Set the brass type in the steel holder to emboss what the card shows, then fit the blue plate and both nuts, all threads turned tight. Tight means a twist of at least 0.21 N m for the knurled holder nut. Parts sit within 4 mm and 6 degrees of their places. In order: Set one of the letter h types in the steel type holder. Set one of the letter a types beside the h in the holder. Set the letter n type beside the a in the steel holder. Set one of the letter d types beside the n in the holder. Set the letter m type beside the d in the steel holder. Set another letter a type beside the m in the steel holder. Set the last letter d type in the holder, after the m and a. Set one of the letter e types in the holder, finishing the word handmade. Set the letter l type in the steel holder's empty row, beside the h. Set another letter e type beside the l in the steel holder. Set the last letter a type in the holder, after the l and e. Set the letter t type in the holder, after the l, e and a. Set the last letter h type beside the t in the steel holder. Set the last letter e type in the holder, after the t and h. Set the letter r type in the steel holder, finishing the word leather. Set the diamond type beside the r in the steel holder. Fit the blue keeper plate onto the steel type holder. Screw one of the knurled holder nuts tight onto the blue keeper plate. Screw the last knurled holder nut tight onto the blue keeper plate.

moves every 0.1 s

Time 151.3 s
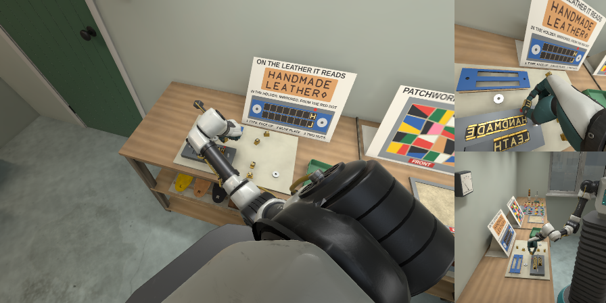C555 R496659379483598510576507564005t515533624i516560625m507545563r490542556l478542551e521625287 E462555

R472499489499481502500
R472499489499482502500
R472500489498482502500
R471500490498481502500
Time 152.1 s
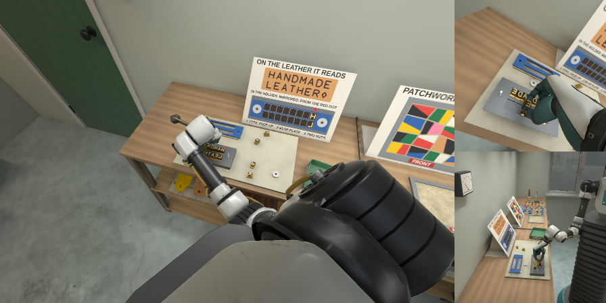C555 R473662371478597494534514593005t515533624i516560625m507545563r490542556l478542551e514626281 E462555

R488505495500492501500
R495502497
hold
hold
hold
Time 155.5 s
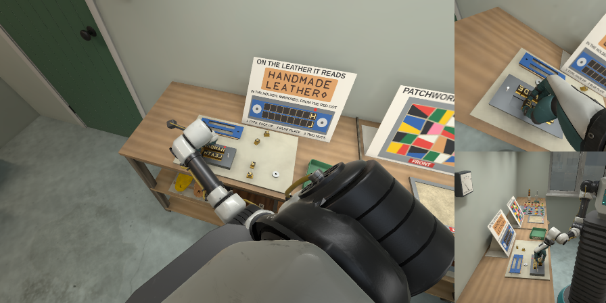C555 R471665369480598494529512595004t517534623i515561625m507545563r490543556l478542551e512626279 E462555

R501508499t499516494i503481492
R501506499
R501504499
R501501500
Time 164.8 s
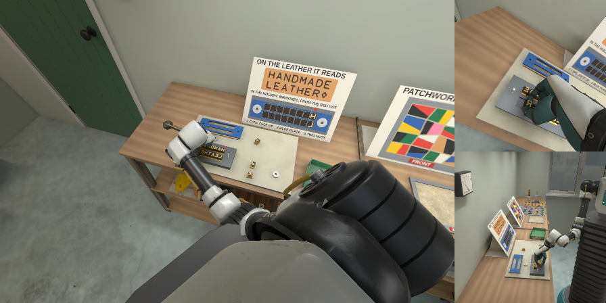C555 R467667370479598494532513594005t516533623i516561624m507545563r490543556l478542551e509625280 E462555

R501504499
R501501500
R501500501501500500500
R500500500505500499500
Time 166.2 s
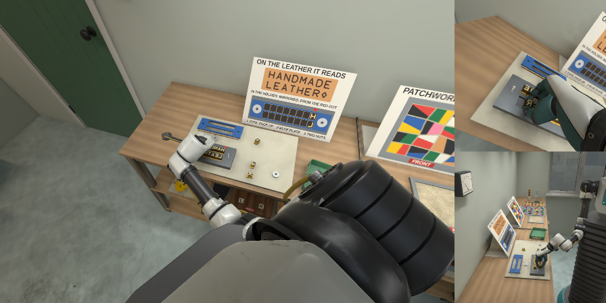C555 R468670370483598507532498595004t516534623i516561624m507545563r490543556l478542551e509626273 E462555

R500498499t500499500i500499500
R500496499t500498500i500502500
R500494499
R500489499
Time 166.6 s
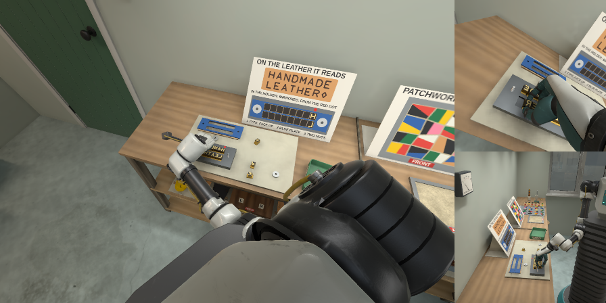C555 R468670370483598507532499595008t515532623i515564625m507545563r490543556l478542551e509626274 E462555

R501484499t500499500
R509481501500502500500t500498500i500502500
R519482503500504500500t500495500m500498503r500498504l501498502
R532487506500506500500t500495501i500503501m500499506r500499503l501497503
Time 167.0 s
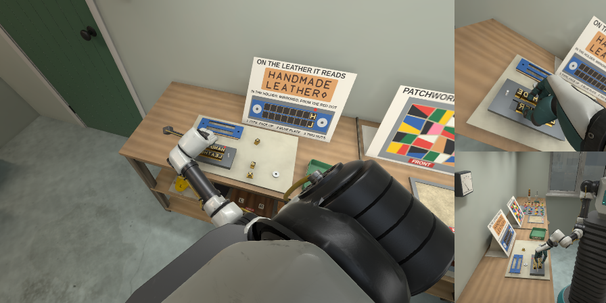C555 R472663371483598508534499594010t515529623i515565625m507545564r490543557l478541552e511627274 E462555

R540492508500508500500m500500506r500498507l500498505
R545496509499509500500m500500503r500499504l500500504
R547497509499510500500i500501500m500498504l501500503
R548497510500510500500m499499504r500500502l501500502
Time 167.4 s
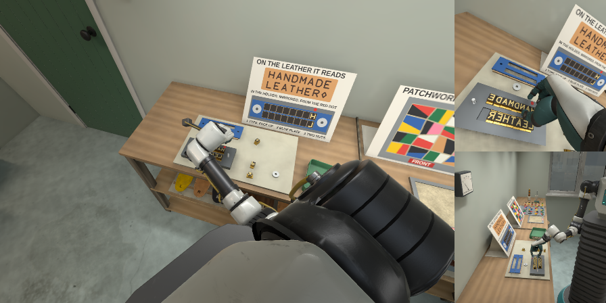C555 R489662375484598509546500589014t515526624i516567625m507543570r490541562l478539557e524628278 E462555

R547497509500510500500m499499503r500500502
R547498509500510500500m500500502r500500502l500500502
R548499509500510500500m500501502r500500502
R549500509500509500500
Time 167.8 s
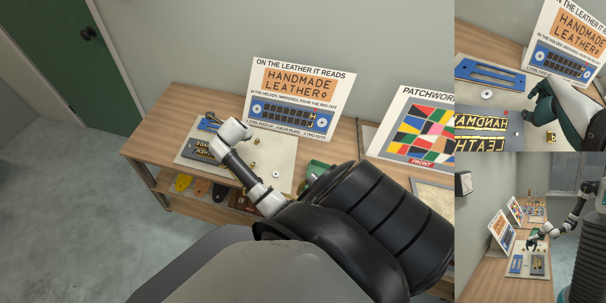C555 R509662379485598511558500582015t515526624i516568625m506543573r490541565l478539559e541626283 E462555

R548500510500509500500r500499501
R545503509500509500500
R541505508500509500500
R533507506500507500500
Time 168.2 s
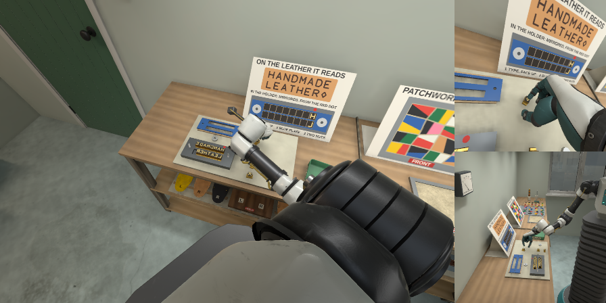C555 R527663383486598513568500574015t515526624i516568625m506543574r490540566l478539559e557621287 E462555

R524507505500505500500
R512505502500503499500
R504501500
hold
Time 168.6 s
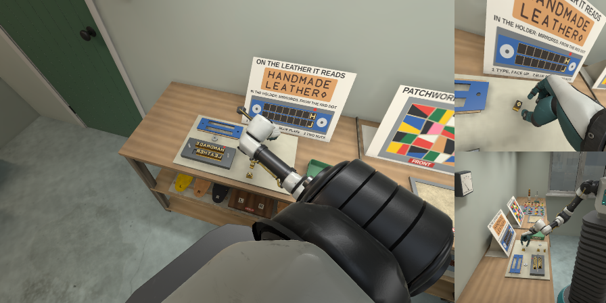C555 R534666384486598513571500570015t515526624i516568625m506543574r490540566l478539559e561619288 E462555

hold
R495503504
R492509508
R492513508
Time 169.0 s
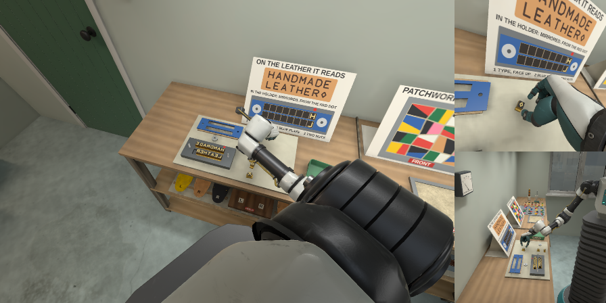C555 R533668386487598513571500570015t515526624i516568625m506543574r490540566l478539559e558620289 E462555

R495514505t500505500i500495500
R497511502
R499507500t500505500i500495500
R500503499t500504500i500495500
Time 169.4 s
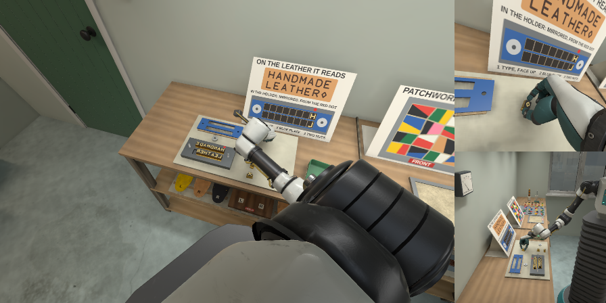C555 R532672387487598513571500570009t515530624i516564626m506543574r490540566l478539559e554621289 E462555

R500501499t500504499i500496499
Rt501510497i501490497m500500497r500501498l501501498
R499499500t501517494i502484494r500500497
Rt501517493i503483493m500500497r500500497l501500497
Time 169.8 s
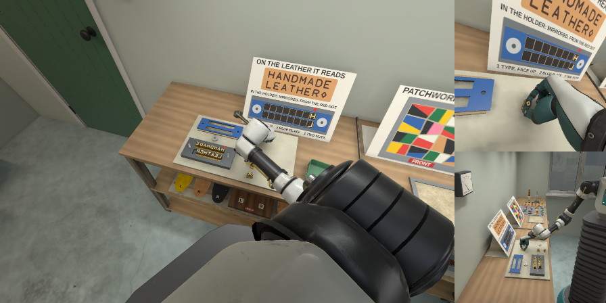C555 R532673387487598513571500570004t516533624i515561625m506544572r490540564l479540558e554621289 E462555

R499497500t501519494i503482493m500500497r500500497l500500498
R499493499t502518494m500500497r500500497l500500498
R499487499m500500497r500500497l500500498
R500482499m500500497r500500497l501501498
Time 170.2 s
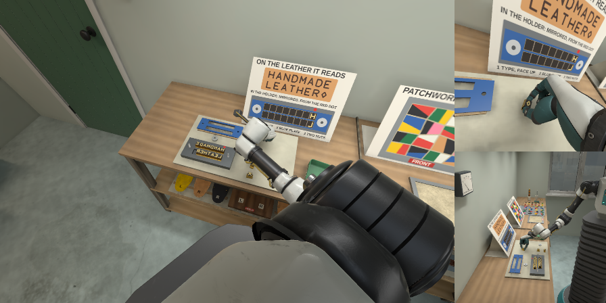C555 R532671387487598513571500570004t515533624i516560625m506544569r490540561l479540555e555621289 E462555

R498478499
R490477497500498500500m500500497r500501497l500501498
R479479495499495501500
R467483493498493502500m500500497l500501498
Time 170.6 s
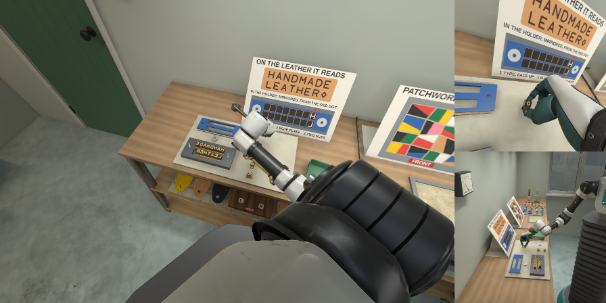C555 R529664387486598513570500572004t515533624i516560625m506544566r490541558l479541553e555620290 E462555

R458487491498492502500
R452491490498490501500m500501498r500501499l500501499
R450494490498490501500
R450496489498490502500
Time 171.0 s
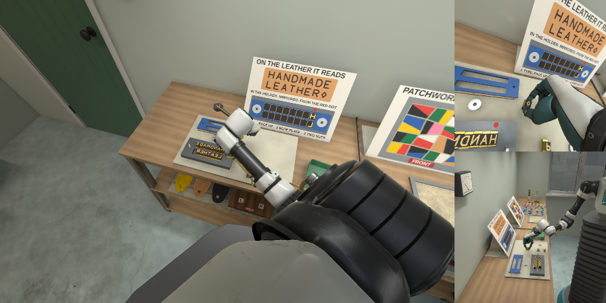C555 R510660383483598508559504581005t515533624i516560625m506545563r490542556l478542551e542624288 E462555

R450498489497490502500r499502499
R450499489497489502500
R450499489498489502500
R449500488498489502500
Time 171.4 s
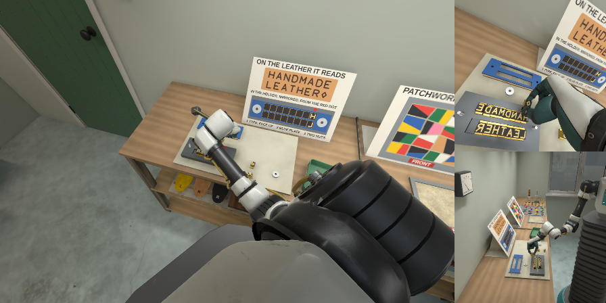C555 R490660378479598501546509588005t515533624i516560625m507545563r490543556l478542551e525626285 E462555

R450501489498490502500
R453502490498491501500
R457504490498491501500
R465506492498493501500
